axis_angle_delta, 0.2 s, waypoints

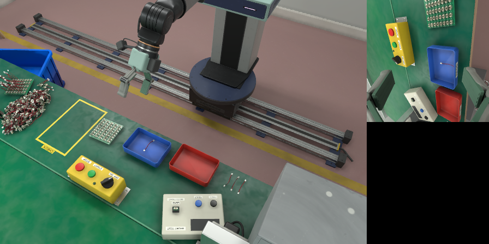R 917 46 163, 58 -6 -81, -81 7 -59, 96. Camera 1376 473 786, -55 -31 -78, -49 87 0

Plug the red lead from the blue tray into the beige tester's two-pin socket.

position: 1.7 1.9 -1.8; rotation: -0.59 -0.07 0.81 29.2
